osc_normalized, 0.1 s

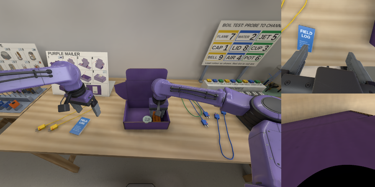R 489 -92 21, 0 0 -100, 0 -100 0, 50. L 434 249 128, 1 -1 -100, -22 -98 1, 90. Base. Head 0 43. Camera 132 0 524, 73 0 -68, 0 -100 0

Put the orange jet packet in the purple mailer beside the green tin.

[0.000, 0.000, 0.000, 0.000, 0.000, 0.000, -0.24, -0.001, 0.097, -0.093, 0.000, -0.003, -0.016, -0.91, 0.000, 0.000, 0.000, 0.000, 0.000]
